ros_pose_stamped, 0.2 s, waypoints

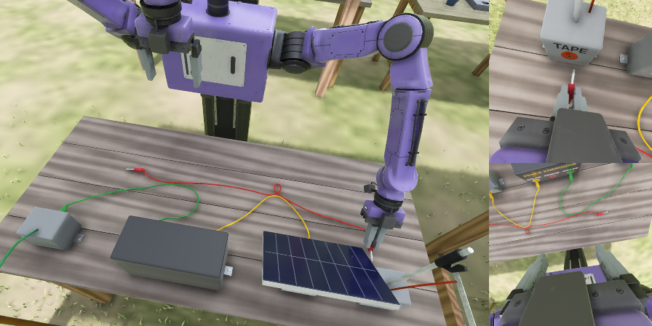R 357 -31 422, 0 0 -100, 0 -100 0, 94. L 500 547 58, 54 0 -84, 0 -100 0, 12. Base. Camera 823 177 772, -60 -4 -80, -16 99 6
right_pose: {position: {x: 0.3572, y: -0.0311, z: 0.4216}, orientation: {x: -1.000, y: 0.001, z: 0.000, w: 0.001}}
right_gripper: {position: 0.0940}
left_pose: {position: {x: 0.5001, y: 0.5472, z: 0.0585}, orientation: {x: -0.959, y: 0.002, z: -0.282, w: 0.001}}
left_gripper: {position: 0.0123}
base: {forward: 0.0000, left: 0.0000, turn_left: 0.000}

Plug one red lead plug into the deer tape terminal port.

right_pose: {position: {x: 0.3571, y: -0.0311, z: 0.4216}, orientation: {x: -1.000, y: 0.001, z: 0.000, w: 0.001}}
left_pose: {position: {x: 0.5022, y: 0.5508, z: 0.0583}, orientation: {x: -0.959, y: 0.002, z: -0.282, w: 0.001}}
left_gripper: {position: 0.0004}
base: {forward: 0.0001, left: 0.0000, turn_left: 0.000}
